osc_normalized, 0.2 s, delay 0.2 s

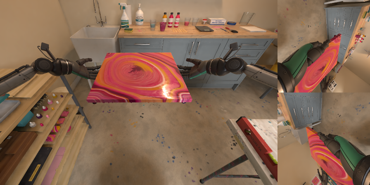R 633 -192 223, 52 84 14, 43 -11 -90, 15, tips 69 88 87, 30 114 118, 6 122 125, -19 114 119, -43 98 103. L 633 188 222, 50 -85 14, -43 -11 89, 16, tips 69 -87 87, 30 -114 118, 6 -122 125, -19 -115 119, -43 -97 103. Base. Head 0 38. Camera 125 1 489, 73 0 -68, 0 -100 0

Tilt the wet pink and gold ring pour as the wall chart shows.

[0.000, 0.000, 0.000, 0.000, 0.000, 0.000, 0.72, 0.000, 0.000, 0.000, 0.000, 0.000, 0.000, 0.000, 0.000, 0.000, 0.000, 0.000, 0.000, 0.000, 0.000, 0.000, 0.000, 0.000, 0.000, 0.000, 0.000, 0.000, 0.70, 0.000, 0.000, 0.000, 0.000, 0.000, 0.000, 0.000, 0.000, 0.000, 0.000, 0.000, 0.000, 0.000, 0.000, 0.000, 0.050, 0.032, 0.025, 0.000, 0.000]
